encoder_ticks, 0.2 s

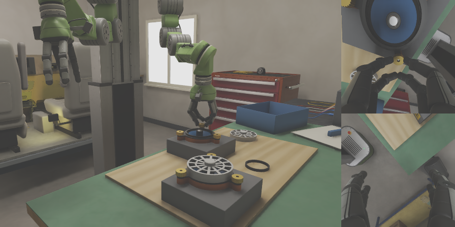R joints 53 -24 96 46 128 149 108, 357 -503 284, 15 2 -99, 78 -61 11, 126, tips 18 -74 147, 18 74 147, -18 74 147, -18 -74 147. L joints -34 5 60 25 36 -121 96, 468 -33 99, -7 16 -98, -93 -37 1, 18, tips 19 17 146, 18 -17 146, -18 -7 143, -18 5 143. Torso joints 809. Base. Camera 1002 -805 351, -65 72 -23, 74 67 1
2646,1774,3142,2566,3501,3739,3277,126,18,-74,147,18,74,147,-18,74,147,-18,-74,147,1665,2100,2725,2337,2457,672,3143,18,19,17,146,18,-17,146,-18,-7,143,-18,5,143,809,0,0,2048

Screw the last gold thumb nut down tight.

2645,1773,3145,2562,3504,3734,3281,126,18,-74,147,18,74,147,-18,74,147,-18,-74,147,1651,2082,2668,2452,2417,674,2808,3,19,5,142,18,0,139,-18,-3,140,-18,0,140,809,0,0,2048
